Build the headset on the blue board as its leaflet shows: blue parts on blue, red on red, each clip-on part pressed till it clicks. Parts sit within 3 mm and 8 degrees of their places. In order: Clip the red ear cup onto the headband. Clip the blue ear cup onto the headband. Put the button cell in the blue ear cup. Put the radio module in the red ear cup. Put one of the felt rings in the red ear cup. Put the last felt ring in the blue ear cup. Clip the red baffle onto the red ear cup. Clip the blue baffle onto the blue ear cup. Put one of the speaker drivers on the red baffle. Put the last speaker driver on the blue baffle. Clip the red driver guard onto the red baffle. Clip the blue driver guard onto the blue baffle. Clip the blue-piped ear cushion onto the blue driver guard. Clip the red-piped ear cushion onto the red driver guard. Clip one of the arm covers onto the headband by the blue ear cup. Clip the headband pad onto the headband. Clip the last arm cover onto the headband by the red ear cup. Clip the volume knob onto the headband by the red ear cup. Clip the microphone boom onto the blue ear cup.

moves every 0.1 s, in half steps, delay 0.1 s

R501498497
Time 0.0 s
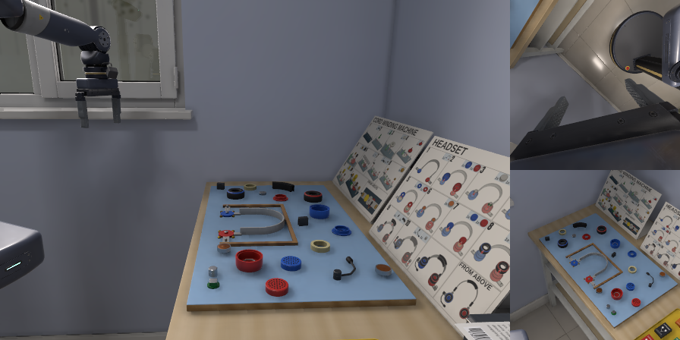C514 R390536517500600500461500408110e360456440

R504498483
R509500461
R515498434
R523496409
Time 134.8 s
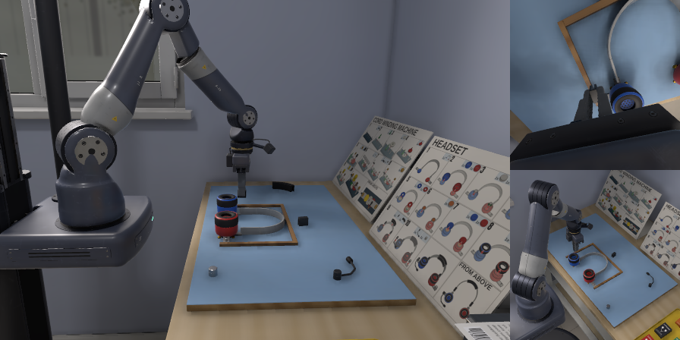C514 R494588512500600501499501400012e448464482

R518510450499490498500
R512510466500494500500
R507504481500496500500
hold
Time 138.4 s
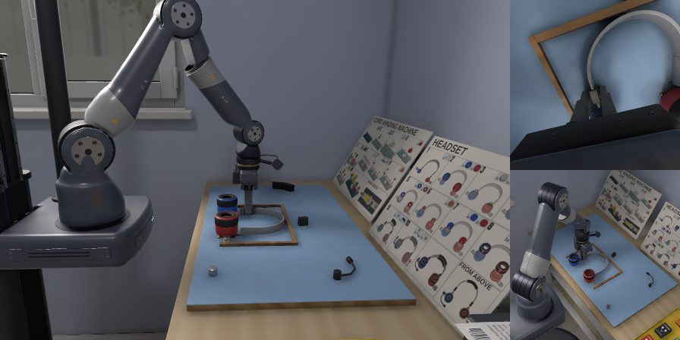C514 R498597502500600500506500400021e455467480

R517432534500510500500
R533452567500518500508
R544474588500522500500
R547490596500522500500
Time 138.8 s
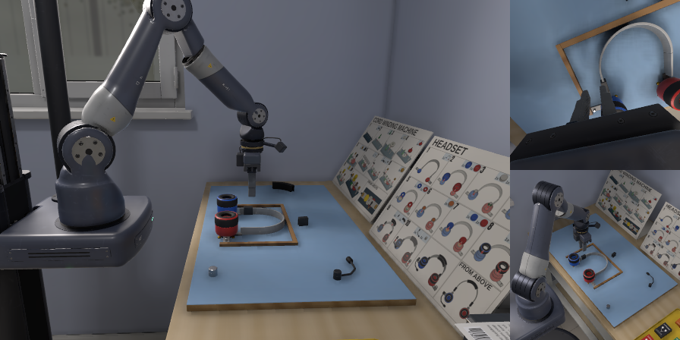C514 R501584510500600500499500400022e450464480

R549498599500522500500
R548502597500522500500
R548506597502522499500
R547508596502522499500
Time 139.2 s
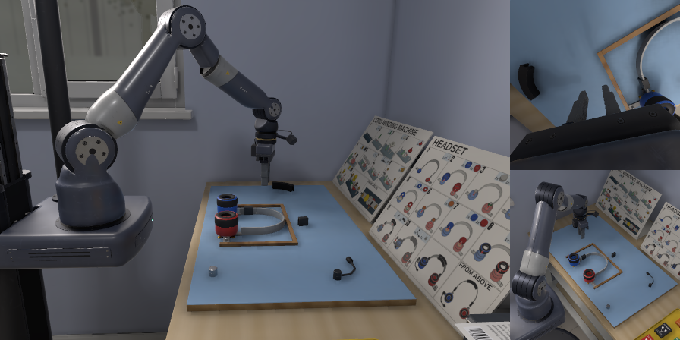C514 R512583531500600499482499402029e457474491

R549510595502522499500
R548514593502522499500
R540516581502522499500
R533514567502522499500
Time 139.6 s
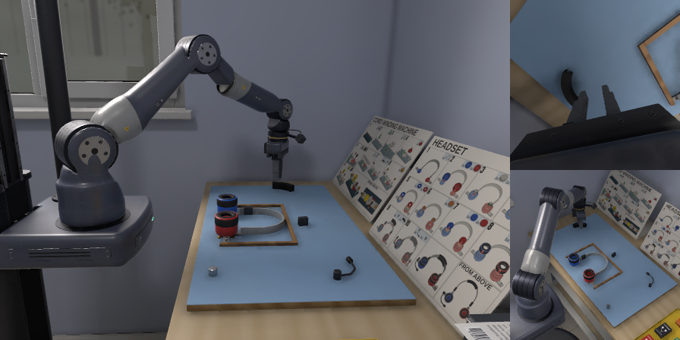C514 R522586552500600499466499406029e464489503

R523512547502518499500
R515510531502514499500
R507504515
hold
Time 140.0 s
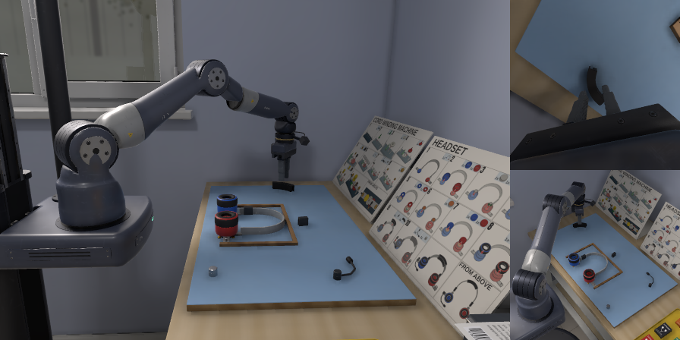C514 R528589564500600500454499411029e468503510

hold
hold
hold
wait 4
R496510498500502500500
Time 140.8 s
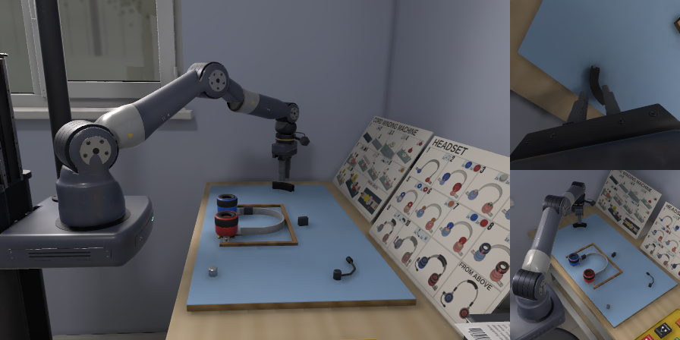C514 R528589564500600500453500412029e468503510

R496522498
R497526499500502500500
R499520498
R499514498
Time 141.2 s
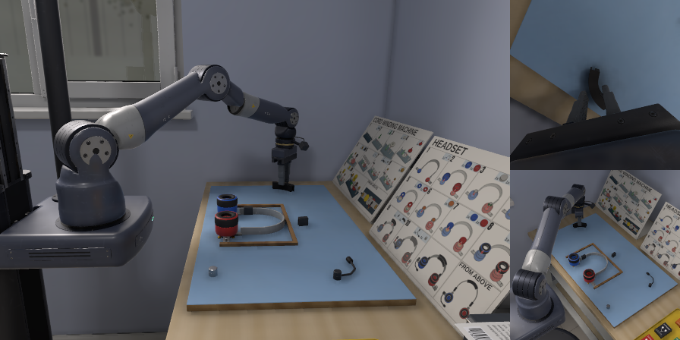C514 R528594564500600500452500412029e469505511

R499510498
hold
hold
R497498499500500500479
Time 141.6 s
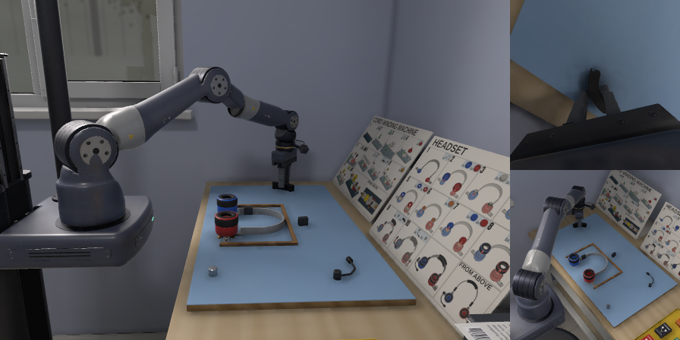C514 R528596564500600500452500412029e469506511

hold
R498498497
hold
hold
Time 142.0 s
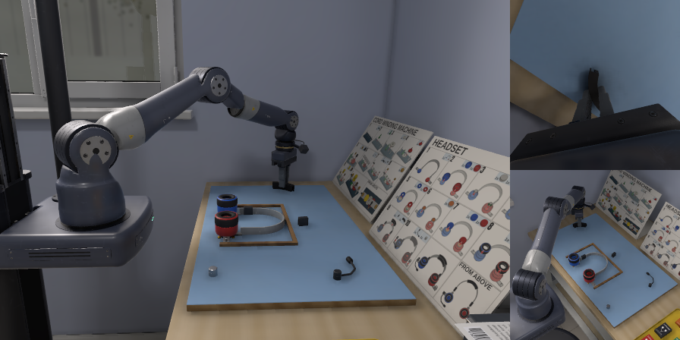C514 R528596564500600500452500412014e469506511

hold
R499478498
R497462492502502499496
R494458461502514499500
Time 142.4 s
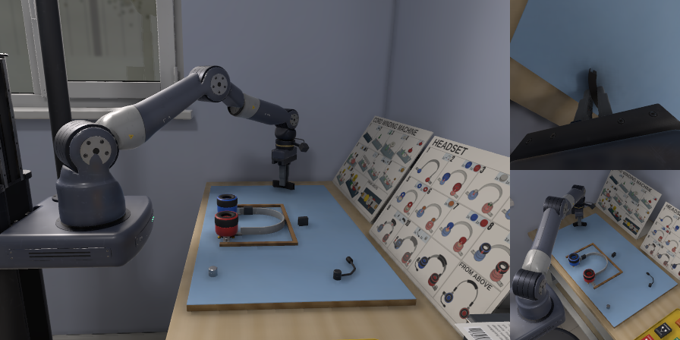C514 R528593564500600500452500412012e469506511

R492464424500528500500
R490472399500534500500
R489480390498536501500
R488484389498536501500
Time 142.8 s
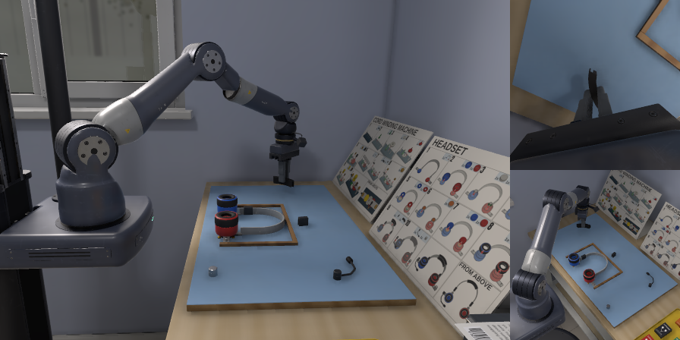C514 R526587547500600501435501424012e467491502

R489486386500534500500
R488488384500534500500
R489492386498534501500
R489494386497536499500
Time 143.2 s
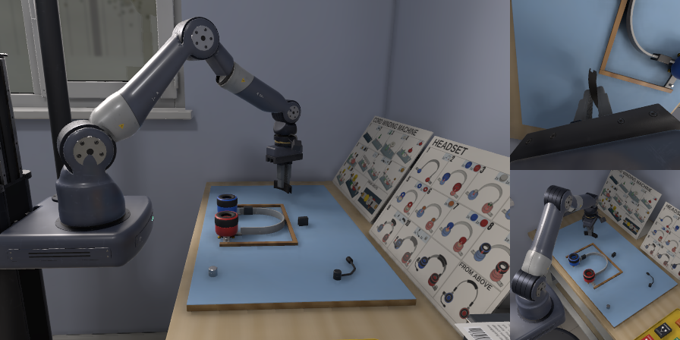C514 R525585523500600501417500444012e464479489

R489494386499536498500
R489496386500536500500
R488502389498534501500
R489508405498534501500
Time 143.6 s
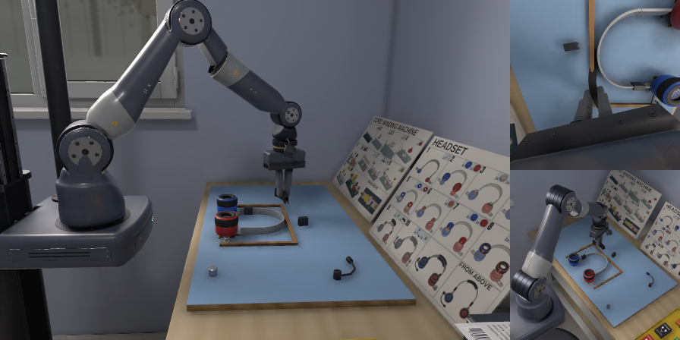C514 R523584499500600501405500468012e462471477

R493514426500534500500
R496522457500530500500
R499528487499522498500
R499518498497512499500
